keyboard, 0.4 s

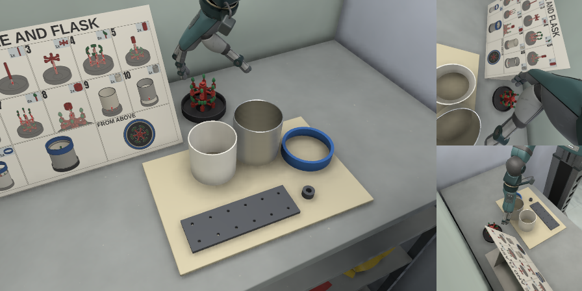R -12 399 595, 34 94 6, -89 30 34, 96, tips 16 -26 115, 21 115 118, 4 116 120. Base. Camera 573, 0 72 70, 100 1 0

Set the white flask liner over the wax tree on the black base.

> a3 f31 s83 e14 j16 thumb 0 11 4 index 0 -5 2 middle 0 -5 2
